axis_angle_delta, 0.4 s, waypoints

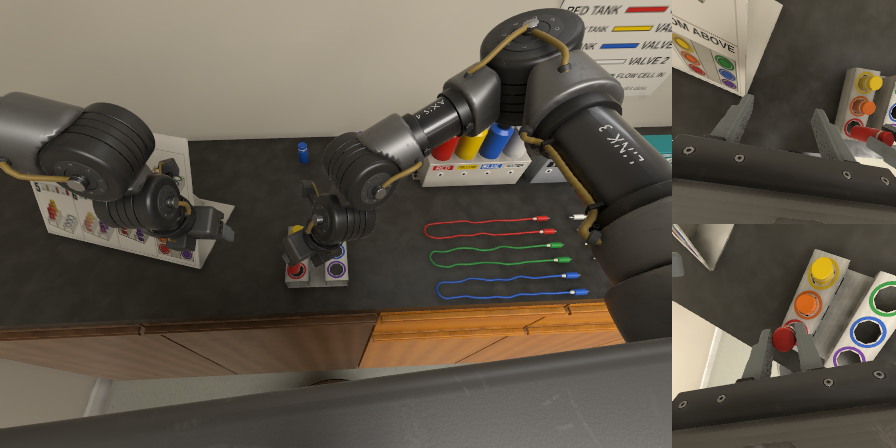R 418 39 105, 23 42 -88, 52 -82 -26, 26. L 457 202 147, 34 -6 -94, -15 -99 0, 70. Base. Head -7 56. Camera 120 -7 645, 55 -7 -83, -12 -99 0

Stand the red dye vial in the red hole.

right position: 0.1 -0.1 -0.6; rotation: 0.74 -0.31 -0.60 0.1; gripper: 1.4
left position: 0.0 -0.1 0.0
base: 0.0 0.0 0.0
